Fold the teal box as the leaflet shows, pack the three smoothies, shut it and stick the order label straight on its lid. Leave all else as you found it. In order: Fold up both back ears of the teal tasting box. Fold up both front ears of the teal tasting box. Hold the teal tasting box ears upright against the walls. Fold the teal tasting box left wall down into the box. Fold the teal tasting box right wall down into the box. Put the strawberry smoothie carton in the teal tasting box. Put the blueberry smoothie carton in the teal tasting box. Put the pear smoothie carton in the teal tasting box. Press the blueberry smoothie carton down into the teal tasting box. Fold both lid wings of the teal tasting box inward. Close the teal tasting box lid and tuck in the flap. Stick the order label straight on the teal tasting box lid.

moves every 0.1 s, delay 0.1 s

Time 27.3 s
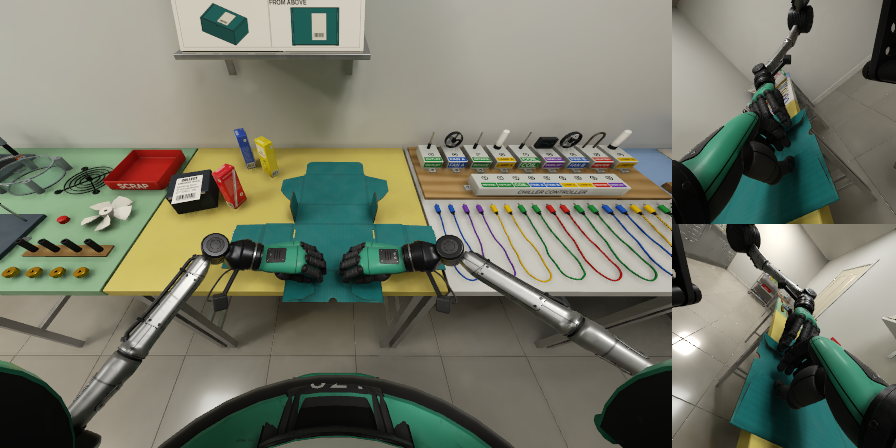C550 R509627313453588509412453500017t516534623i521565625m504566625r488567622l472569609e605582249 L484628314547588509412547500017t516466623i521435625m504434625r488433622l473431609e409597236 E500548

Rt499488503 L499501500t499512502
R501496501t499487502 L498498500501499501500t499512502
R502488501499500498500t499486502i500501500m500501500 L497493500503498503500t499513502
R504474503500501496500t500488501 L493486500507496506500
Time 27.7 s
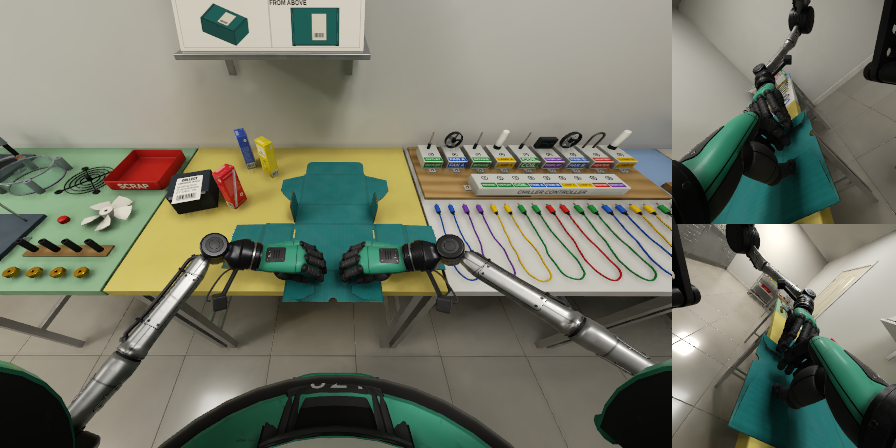C550 R509626313453588509412453500022t515529624i521567626m504567625r488567622l472569609e605582249 L484627314547588509412547500022t515471624i521434626m504433626r488433622l473431609e409597236 E500548

R506462505500501494500 L488480500512495510500
R511458511500500493500t500499500 L484480499518494514500t501502500
R516462518500499491500t500505500r500501500l500501500e508479520 L481484498521494517500t501499500e483488478
R521473533502497489500t500507499 L479492499522496518500t501495499
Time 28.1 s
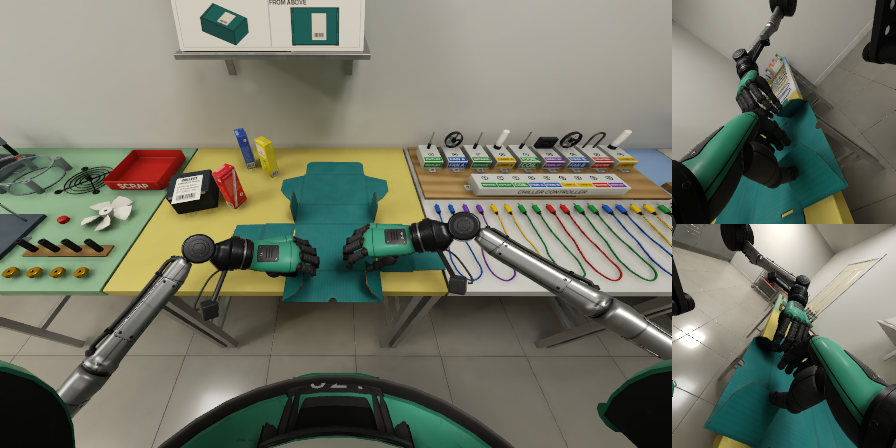C550 R512611316461592509408461500034t515518625i521567626m504568625r488567622l472569609e609576253 L478620314531590529405532501032t514481626i521433626m504433626r488433622l473431609e403594232 E500548

R523484547503494487500i500501500m500501500r500501500 L478499501521498517500t500494499i500501500m500501500r500501500l500501500
R523493559504491486500 L480504502518501515500t500493499
R522497563504490486500 L484505502515503512500
R517500559502493487500 L490504501512502509500
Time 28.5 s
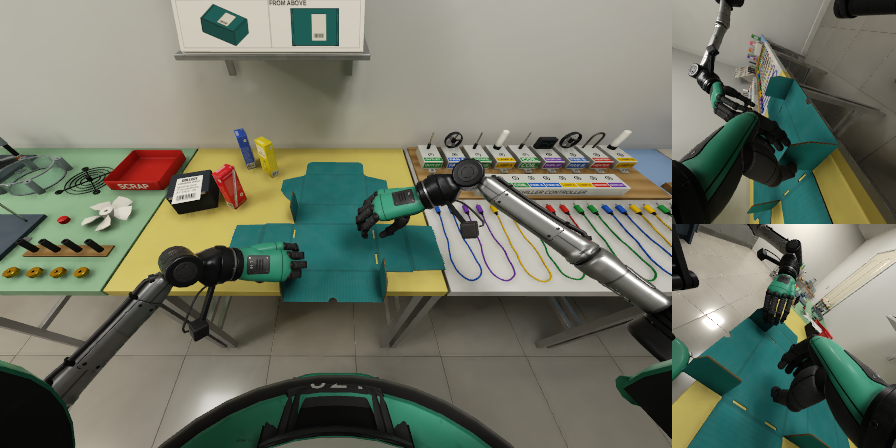C550 R522606335477597510403478490029t515525624i521568626m504568625r488568622l472570609e605572266 L469619315510584554401509505025t515474625i521434626m504434626r488434622l473432609e398589223 E500548

R512501553499498489500 L496503500509500507500
R507504546496500490500 L500501499508498505500
R505506541495501491500 L500500498507497503500t500499500
R502506531496501493500 L500500499505497502500
